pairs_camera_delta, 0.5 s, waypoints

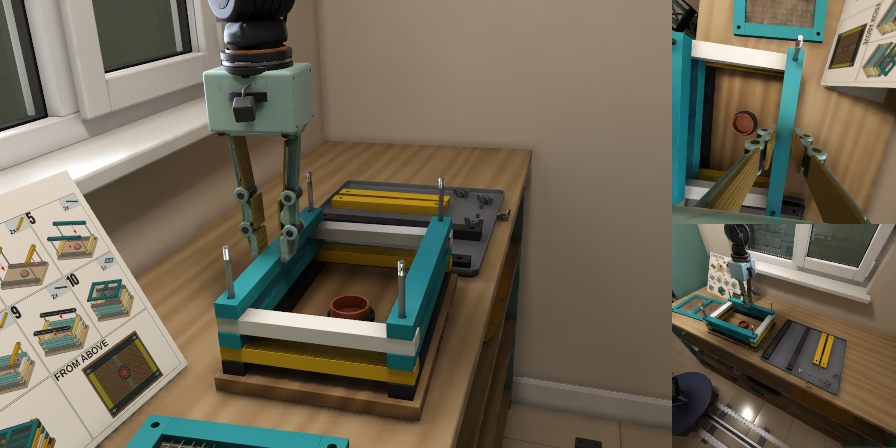R -88 25 903, 4 93 37, -96 -7 28, 29. Base. Camera 492, -5 -93 -37

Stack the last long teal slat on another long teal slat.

position x=+0 y=+2 z=+1 rotation rx=+0.5 ry=+0.0 rz=-0.1 grip=+15 | base forward=+0 left=+0 turn_left=+0.0
